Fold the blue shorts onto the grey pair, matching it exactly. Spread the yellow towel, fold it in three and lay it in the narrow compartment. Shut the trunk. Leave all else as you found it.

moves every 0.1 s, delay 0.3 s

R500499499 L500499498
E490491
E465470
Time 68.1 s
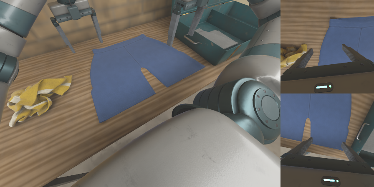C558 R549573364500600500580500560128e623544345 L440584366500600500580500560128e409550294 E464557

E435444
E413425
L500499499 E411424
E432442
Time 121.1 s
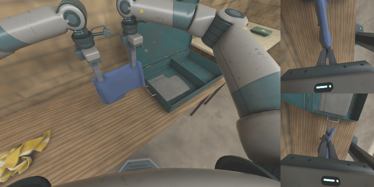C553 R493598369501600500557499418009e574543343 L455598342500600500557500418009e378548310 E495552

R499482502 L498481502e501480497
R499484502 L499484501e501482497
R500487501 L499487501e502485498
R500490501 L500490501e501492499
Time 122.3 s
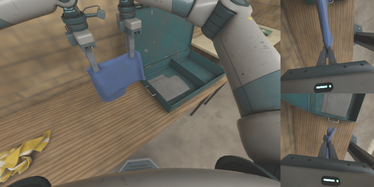C553 R492586372501600500557499418009e570535342 L453586344500600500557500418009e378534308 E495552

hold
hold
hold
hold
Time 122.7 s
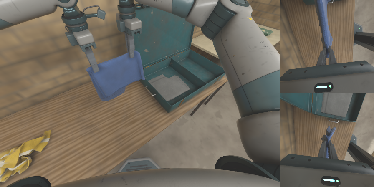C553 R492586372501600500557499418009e570535342 L453586344500600500557500418009e378534308 E495552

hold
hold
hold
hold
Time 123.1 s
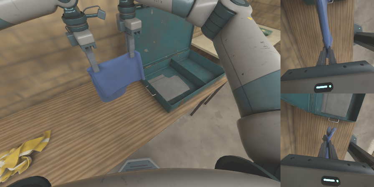C553 R492586372501600500557499418009e570535342 L453586344500600500557500418009e378534308 E495552

hold
hold
hold
hold
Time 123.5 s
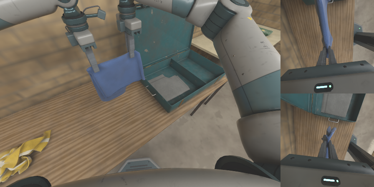C553 R492586372501600500557499418009e570535342 L453586344500600500557500418009e378534308 E495552

hold
hold
hold
hold
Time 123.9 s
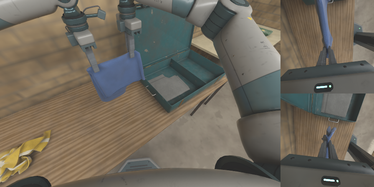C553 R492586372501600500557499418009e570535342 L453586344500600500557500418009e378534308 E495552

hold
hold
hold
hold
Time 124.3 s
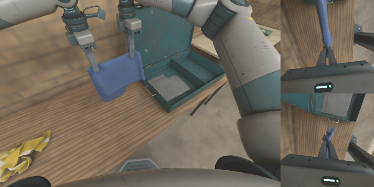C553 R492586372501600500557499418009e570535342 L453586344500600500557500418009e378534308 E495552

hold
B503496500
B507488500
B513478500
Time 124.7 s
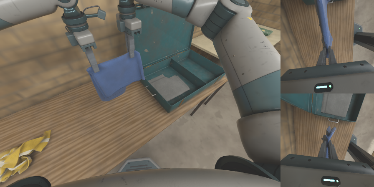C553 R492586372501600500557499418009e570535342 L453586344500600500557500418009e378534308 E495552

B518470500
R506500501 B524462500
B527455500
B531449500
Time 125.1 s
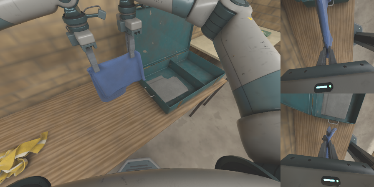C552 R493586372501600500557499418009e570535342 L454586344500600500557500418009e379535308 E495552

B533445500
B535442499
B536441499
B537440499
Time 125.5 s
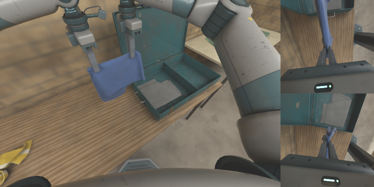C553 R492586372501600500557499418009e568535340 L454586344500600500557500418009e376534306 E495552

B536441500
B534443500
B532447500
B529452500
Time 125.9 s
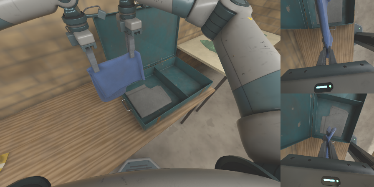C553 R492586372501600500557499418009e567535340 L453586344500600500557500418009e375534306 E495552

B525459500
B521467499
B516475499
B510483500
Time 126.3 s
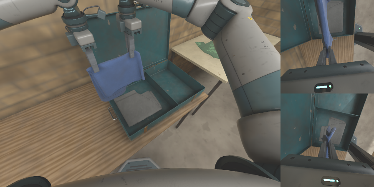C553 R492586371500600500557500418009e567535340 L453586343500600500557500418009e375534306 E495552

B505491500
hold
hold
hold
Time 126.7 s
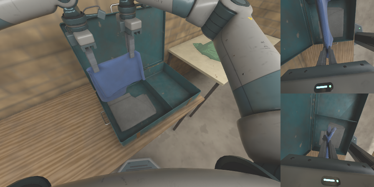C553 R492586371500600499557499418009e569535341 L453586343500600500557500418009e377534307 E495552

hold
hold
hold
hold
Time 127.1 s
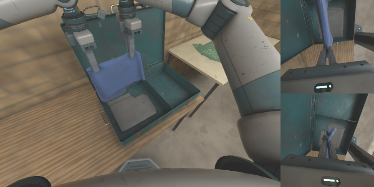C553 R492586372501600500557499418009e570535343 L453586344500600500557500418009e379534308 E495552

hold
hold
hold
hold
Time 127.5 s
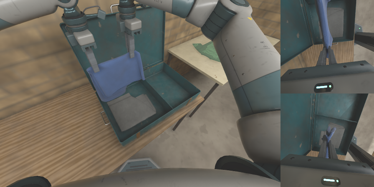C553 R492586372501600500557499418009e570535342 L453586344500600500557500418009e378534308 E495552

hold
hold
hold
hold
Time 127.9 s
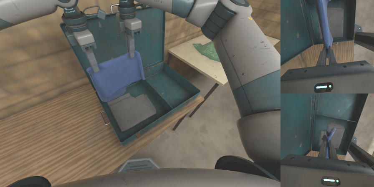C553 R492586372501600500557499418009e570535342 L453586344500600500557500418009e378534308 E495552

hold
hold
hold
hold
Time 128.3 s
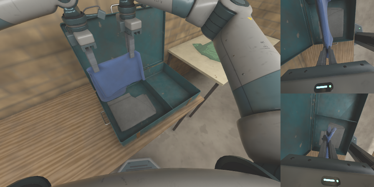C553 R492586372501600500557499418009e570535342 L453586344500600500557500418009e378534308 E495552

hold
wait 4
R501499503 L500499504
R501500508 L500499509
R501500513500501500500 L499500514500501500500
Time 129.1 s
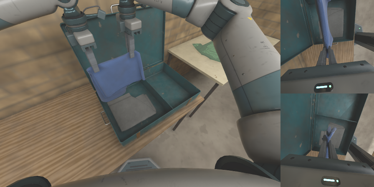C553 R492586372501600500557499418009e570535342 L453586344500600500557500418009e378534308 E495552

R501501515 L499500516
R501502517 L499501517
R501503517501501500500 L499501517
R500504517 L499503517501501500500
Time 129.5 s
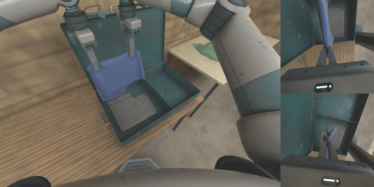C553 R492586375501600499556499417009e569535342 L453586347500600500557500418009e379535309 E495552

R500504517501501500500 L498504518
R500506517501501500500 L498505518500502500500
R499507517 L497506518
R498508516501501500500 L497507517
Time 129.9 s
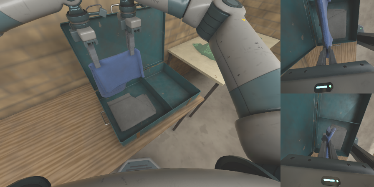C553 R492588381500600499556499417009e566536343 L452587353500600500556500417009e381536310 E495552

R497509515501501500500 L496508517501501501500
R496510513 L495508515
R495512511501501500500 L494509514501502501500
R495515511 L494512513
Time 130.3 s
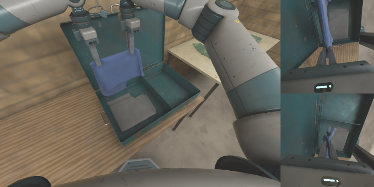C553 R490591387500600500554500416009e562538343 L451590360500600499555499416009e383539312 E495552

R494519511 L494516512500501500500
R494522510 L493520512
R495524509 L493522511e501510502
R496525507 L494525509
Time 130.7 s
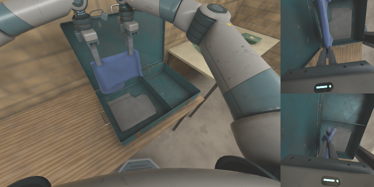C553 R489595391500600500554500416009e559540343 L449594365500600500553500415009e383540313 E495552

R497525505 L496526507
R499526502 L498527504
R500527501 L499527502
R501527499 L500528500
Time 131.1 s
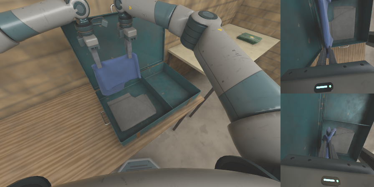C553 R487604394500600500554500416009e555544343 L446602369500600499554499416009e383543313 E495552

R502526498501500501500 L501527499501500500500
R505524493 L503525495501500501500
R509522488502500502500 L506523491502500501500
R511521483502500502500 L509521486502500501500
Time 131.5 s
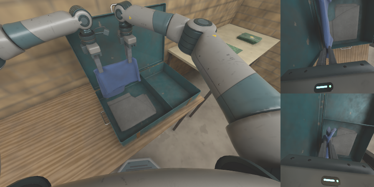C553 R486613395500600500554500416009e554549344 L446611370500600500554500416009e383549313 E495552

R513520481502500502500 L511521482503500501500
R511519482502500502500 L512520481503500502500
R511519483502500501500 L511520482
R510519484502500501500 L511520483502500502500
